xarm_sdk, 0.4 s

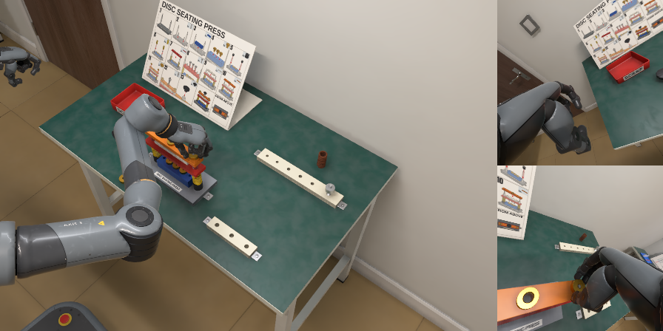R 660 -113 182, -1 0 -100, 81 -58 -1, 22, tips 14 25 123, 25 63 124, 6 65 125, -14 43 56. L 492 470 204, 1 -1 -100, -97 -26 0, 19, tips 17 -22 108, 26 -70 109, 6 -44 75, -13 -40 67. Base. Camera 143 -816 1222, 45 42 -79, 69 -72 0
right.set_servo_cartesian([659.8, -112.5, 182.0, -179.4, 0.1, 54.5])
right.set_gripper_position(194)
right.move_thumb(13.8, 25.4, 123.2)
right.move_index(25.0, 63.0, 124.2)
right.move_middle(5.6, 64.6, 124.8)
right.move_ring(-13.6, 43.2, 56.2)
left.set_servo_cartesian([491.6, 469.6, 204.1, -179.8, -0.6, -75.2])
left.set_gripper_position(166)
left.move_thumb(17.0, -21.8, 107.9)
left.move_index(26.1, -70.3, 109.1)
left.move_middle(5.6, -43.7, 75.1)
left.move_ring(-13.1, -40.0, 66.8)
base.move(0.0, 0.0, 0.0)

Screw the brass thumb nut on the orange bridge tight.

right.set_servo_cartesian([658.7, -112.6, 182.0, -179.3, 0.2, 54.2])
right.set_gripper_position(250)
right.move_thumb(14.3, 21.9, 123.3)
right.move_index(25.1, 66.9, 124.4)
right.move_middle(5.6, 67.2, 125.0)
right.move_ring(-13.5, 43.3, 56.2)
left.set_servo_cartesian([491.1, 469.2, 204.5, -179.8, -0.6, -75.2])
left.move_thumb(17.0, -21.9, 107.9)
left.move_index(26.4, -70.3, 109.0)
left.move_middle(5.6, -43.7, 75.2)
left.move_ring(-13.3, -40.0, 66.2)
